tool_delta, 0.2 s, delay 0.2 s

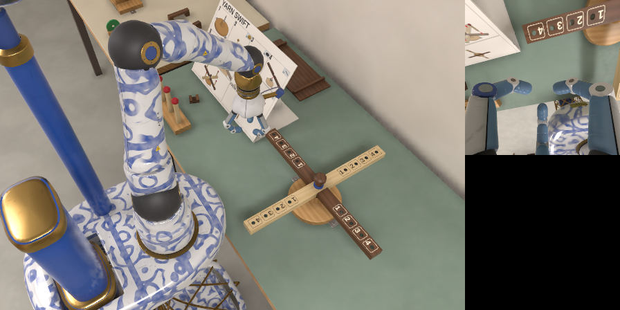R 26 929 765, 1 100 -1, -20 0 -98, 38, tips 0 -27 132, 23 13 133, -23 13 132. Base. Camera 1103, -2 81 59, 100 2 0

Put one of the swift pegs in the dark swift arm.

R448476498500500466501t500500500i500500500m500500500 B500500500
